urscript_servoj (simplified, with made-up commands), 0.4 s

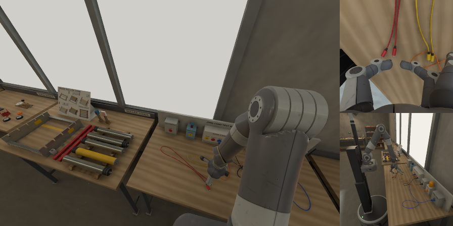R joints 3 27 3 138 -22 13 43, 428 -10 84, 7 -4 -100, 88 -47 8, 17, tips 0 -21 157, 30 124 157, 0 19 160, -30 124 157. Torso joints 869. Base. Camera 23 175 899, 75 17 -64, 22 -98 0
servoj([0.0472, 0.4778, 0.0507, 2.4108, -0.3794, 0.2272, 0.7455])
rq_move(226)
set_thumb([0.000, -0.021, 0.157])
set_index([0.030, 0.124, 0.157])
set_middle([0.000, 0.019, 0.160])
set_ring([-0.030, 0.124, 0.157])
set_torso([0.869])
set_base([0.000, 0.000, 0.0000])

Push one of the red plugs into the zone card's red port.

servoj([-0.0463, 0.5871, -0.0127, 2.3646, -0.3319, 0.1521, 0.8534])
set_thumb([0.000, -0.022, 0.158])
set_middle([0.000, 0.020, 0.160])
set_base([0.000, 0.000, -0.0002])
